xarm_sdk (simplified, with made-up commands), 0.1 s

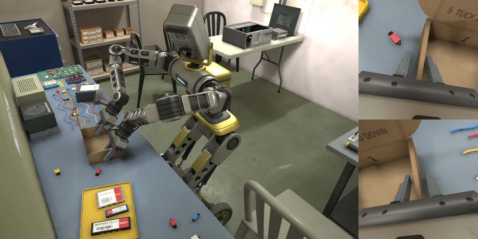R 516 -123 32, 66 -4 -75, -6 -100 0, 32. L 527 76 31, 66 -3 -75, -5 -100 0, 32. Base. Camera 654 1000 815, -39 -73 -56, -89 46 1
right.set_servo_cartesian([516.2, -123.2, 32.0, -180.0, -41.3, -3.2])
right.set_gripper_position(248)
left.set_servo_cartesian([526.8, 75.9, 31.5, -180.0, -41.2, -3.0])
left.set_gripper_position(247)
base.move(0.0, 0.0, 0.0)

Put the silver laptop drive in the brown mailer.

right.set_servo_cartesian([512.3, -124.5, 65.7, -178.8, -40.4, -5.0])
left.set_servo_cartesian([516.7, 76.1, 62.2, -180.0, -41.2, -3.1])
